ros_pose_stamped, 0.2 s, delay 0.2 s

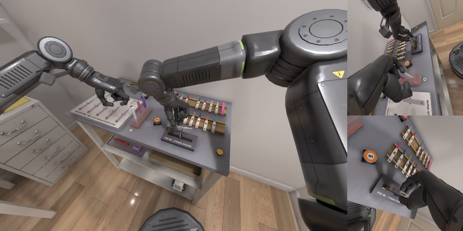R 436 -71 90, -41 -10 -91, 75 -60 -27, 10, tips 15 34 124, 24 59 125, 6 60 125, -10 41 62, -21 39 57. L 523 156 140, 0 -6 -100, 6 100 -6, 13, tips 17 -27 106, 18 -67 107, 7 -43 74, -9 -40 66, -21 -39 59. Base. Head -8 38. Camera 142 -11 447, 70 -11 -71, -14 -99 2
right_pose: {position: {x: 0.4357, y: -0.0707, z: 0.0897}, orientation: {x: -0.869, y: -0.446, z: 0.209, w: 0.048}}
right_gripper: {position: 0.0103}
right_thumb: {thumb_x: 0.0152, thumb_y: 0.0342, thumb_z: 0.1241}
right_index: {index_x: 0.0239, index_y: 0.0592, index_z: 0.1254}
right_middle: {middle_x: 0.0065, middle_y: 0.0598, middle_z: 0.1248}
right_ring: {ring_x: -0.0096, ring_y: 0.0411, ring_z: 0.0623}
right_little: {little_x: -0.0209, little_y: 0.0392, little_z: 0.0568}
left_pose: {position: {x: 0.5231, y: 0.1555, z: 0.1395}, orientation: {x: -0.031, y: -0.999, z: 0.028, w: 0.001}}
left_gripper: {position: 0.0127}
left_thumb: {thumb_x: 0.0173, thumb_y: -0.0274, thumb_z: 0.1062}
left_index: {index_x: 0.0175, index_y: -0.0668, index_z: 0.1075}
left_middle: {middle_x: 0.0066, middle_y: -0.0433, middle_z: 0.0740}
left_ring: {ring_x: -0.0095, ring_y: -0.0399, ring_z: 0.0661}
left_little: {little_x: -0.0215, little_y: -0.0395, little_z: 0.0591}
base: {forward: 0.0000, left: 0.0000, turn_left: 0.000}
head: {pan: -0.140, tilt: 0.662}

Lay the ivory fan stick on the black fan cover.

right_pose: {position: {x: 0.4357, y: -0.0705, z: 0.0836}, orientation: {x: -0.873, y: -0.445, z: 0.194, w: 0.048}}
right_gripper: {position: 0.0000}
right_thumb: {thumb_x: 0.0150, thumb_y: 0.0381, thumb_z: 0.1231}
right_index: {index_x: 0.0236, index_y: 0.0575, index_z: 0.1248}
right_middle: {middle_x: 0.0063, middle_y: 0.0588, middle_z: 0.1246}
right_ring: {ring_x: -0.0097, ring_y: 0.0412, ring_z: 0.0621}
right_little: {little_x: -0.0206, little_y: 0.0391, little_z: 0.0567}
left_pose: {position: {x: 0.5233, y: 0.1555, z: 0.1395}, orientation: {x: -0.031, y: -0.999, z: 0.028, w: 0.001}}
left_gripper: {position: 0.0128}
left_thumb: {thumb_x: 0.0172, thumb_y: -0.0276, thumb_z: 0.1063}
left_index: {index_x: 0.0168, index_y: -0.0663, index_z: 0.1074}
left_middle: {middle_x: 0.0066, middle_y: -0.0433, middle_z: 0.0741}
left_ring: {ring_x: -0.0095, ring_y: -0.0398, ring_z: 0.0661}
left_little: {little_x: -0.0213, little_y: -0.0395, little_z: 0.0592}
head: {pan: -0.139, tilt: 0.661}
